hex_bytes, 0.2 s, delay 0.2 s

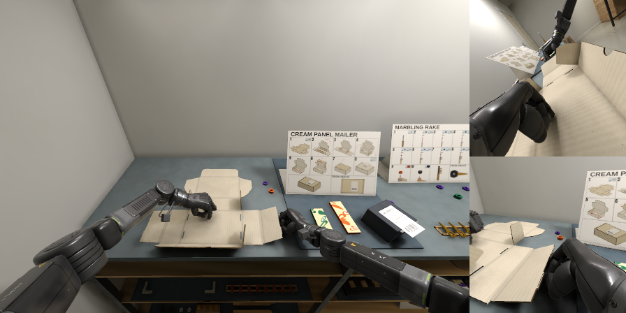R 170 640 443, -61 75 26, 3 -31 95, 0, tips 21 44 80, 17 47 124, 6 44 74, -10 40 66, -22 39 60. L -104 637 473, 34 94 4, -93 34 -11, 0, tips 21 -44 80, 19 -40 121, 6 -44 74, -10 -40 66, -22 -39 60. Base. Head 0 35. Camera 651, 0 57 82, 100 0 0

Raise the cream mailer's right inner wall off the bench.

8FC8457E97FD810803FFF8008008007FC811807800800800800800800800800800800800800800800800FFF800800800800800800800800800800800800800800800800800800800800
